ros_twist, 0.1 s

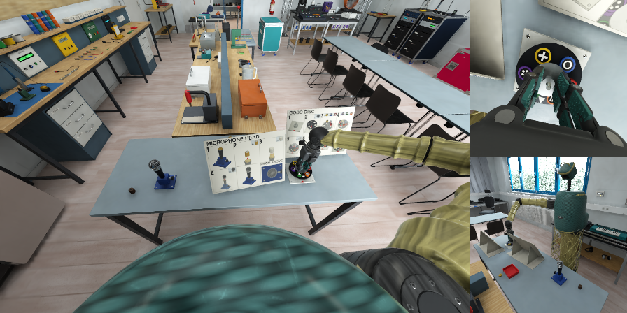R 588 -489 930, 0 0 -100, -9 -100 0, 28. Base. Head -10 50. Camera 126 -15 1656, 63 -11 -77, -17 -98 0

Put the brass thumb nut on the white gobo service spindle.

twist: {linear: {x: -0.009, y: 0.000, z: 0.080}, angular: {x: 0.00, y: 0.00, z: 0.00}}
gripper: {position: 0.028}
cmd_vel: {linear: {x: 0.000, y: 0.000}, angular: {z: 0.00}}
head: {pan: 0.00, tilt: 0.00}
